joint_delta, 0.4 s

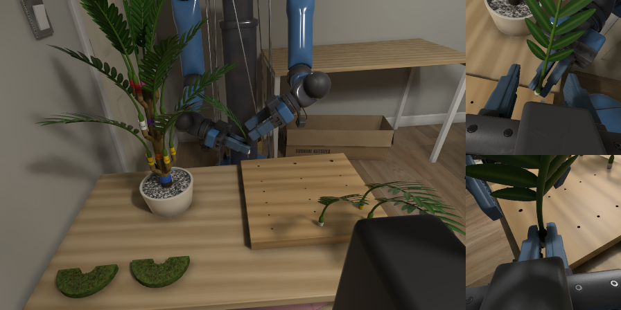R joints 6 0 97 67 -74 -76, 525 -67 802, 41 85 -34, 90 -44 -1, 10. L joints -10 17 94 56 -93 -67, 528 -49 864, 1 -84 -54, -100 0 -1, 58. Torso joints 578. Base. Camera 1266 -165 1264, -84 6 -55, 11 99 -6

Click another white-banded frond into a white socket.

R500500501499499501490 L552511559585452545520 B500500500
